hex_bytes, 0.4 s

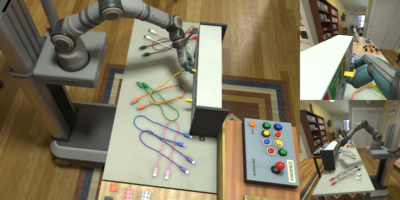R 198 1081 814, 63 75 -21, -31 0 -95, 0, tips 5 33 102, 13 55 106, 6 38 53. Base. Camera 1262, 0 86 52, 100 0 0

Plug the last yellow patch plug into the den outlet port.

8017F37AE800800800E2680F78E80F80084E7F980080080E805800800
